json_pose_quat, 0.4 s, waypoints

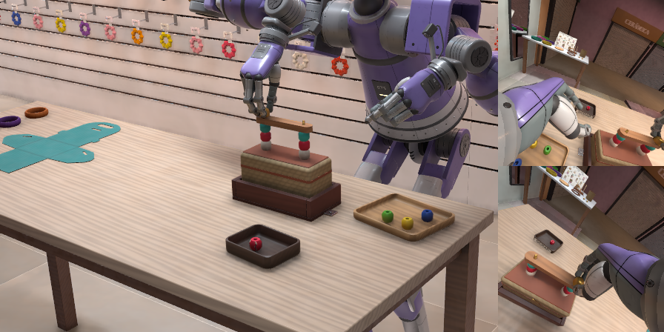R 540 7 204, -1 0 -100, 100 0 -1, 15, tips 15 33 124, 23 62 125, 7 63 125, -10 41 57. L 512 260 226, 30 -76 -57, -93 -37 0, 22, tips 15 -21 124, 15 -73 125, 6 -43 74, -10 -40 66. Base. Camera 1856 1077 736, -71 -60 -36, -63 77 -5
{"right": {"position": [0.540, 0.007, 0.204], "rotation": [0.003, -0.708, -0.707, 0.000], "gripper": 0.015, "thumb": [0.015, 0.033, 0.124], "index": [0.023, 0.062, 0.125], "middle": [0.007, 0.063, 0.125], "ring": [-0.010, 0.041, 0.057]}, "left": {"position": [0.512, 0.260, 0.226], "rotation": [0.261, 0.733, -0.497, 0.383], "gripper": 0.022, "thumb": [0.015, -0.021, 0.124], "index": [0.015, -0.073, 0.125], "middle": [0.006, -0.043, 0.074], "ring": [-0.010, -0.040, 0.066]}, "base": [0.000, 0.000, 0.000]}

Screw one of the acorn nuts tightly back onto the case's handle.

{"right": {"position": [0.540, 0.008, 0.204], "rotation": [-0.001, -0.900, -0.436, 0.002], "gripper": 0.001, "thumb": [0.016, 0.034, 0.123], "index": [0.023, 0.061, 0.124], "middle": [0.007, 0.061, 0.124], "ring": [-0.010, 0.042, 0.056]}, "left": {"position": [0.512, 0.261, 0.226], "thumb": [0.015, -0.022, 0.124], "index": [0.015, -0.072, 0.125], "middle": [0.006, -0.044, 0.074], "ring": [-0.010, -0.040, 0.065]}}
